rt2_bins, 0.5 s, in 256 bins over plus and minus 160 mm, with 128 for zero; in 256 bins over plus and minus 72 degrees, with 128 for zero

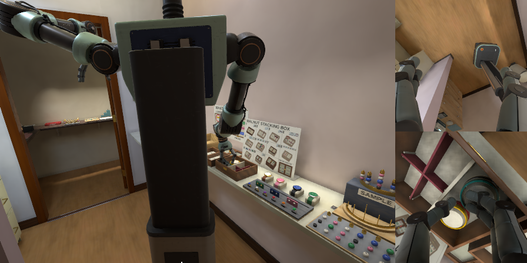R 500 -233 56, -7 -26 -96, 22 94 -27, 15, tips 0 -17 145, 12 15 146, -12 15 147. L 385 489 612, 0 0 -100, 0 -100 0, 126, tips 0 75 145, 12 -74 147, -12 -74 147. Base. Camera -601 -89 569, 96 5 -26, 4 -100 -5

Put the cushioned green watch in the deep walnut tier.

0 128 128 161 128 128 128 225 128 128 128 128 128 128 128 128 128 128 128 128 128 128 128 0 128 128 128 128 128 128 128 128 128 128 128 128
